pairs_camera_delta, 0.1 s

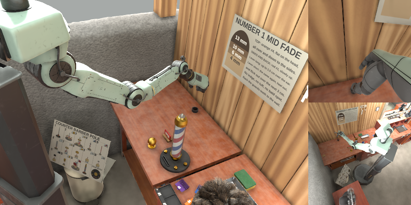R 261 -93 1495, 2 38 92, 99 12 -7, 35, tips 20 19 149, 19 94 150, 8 53 89, -13 48 80. Base. Camera 1836, 5 -77 -64

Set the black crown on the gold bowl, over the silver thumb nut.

position x=-1 y=+16 z=+14 grip=+1 thumb thumb_x=+0 thumb_y=+1 thumb_z=+0 index index_x=+0 index_y=+0 index_z=+0 middle middle_x=+0 middle_y=+0 middle_z=+0 ring ring_x=+0 ring_y=+0 ring_z=+0 | base forward=+0 left=+0 turn_left=+0.0
